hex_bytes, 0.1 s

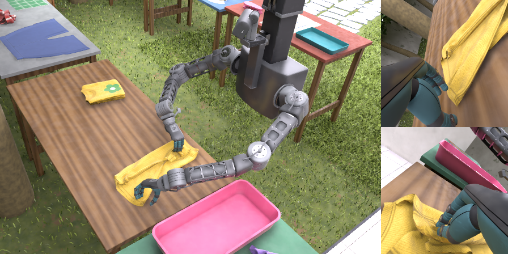R 20 1284 1386, 9 98 -15, 50 -18 -85, 0, tips 16 42 123, 22 52 126, 3 48 126, -13 47 122. L -115 1284 1050, -28 94 -21, 79 10 -60, 46, tips 15 -16 124, 21 -77 126, 4 -77 125, -13 -77 122. Base. Camera 1335, 4 63 77, 100 -6 0

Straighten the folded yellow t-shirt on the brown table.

800800800800800800FF880080080080080080080080080080080080081C7D68078008587839A78017EE80180081D80080081B80080081B800800800800
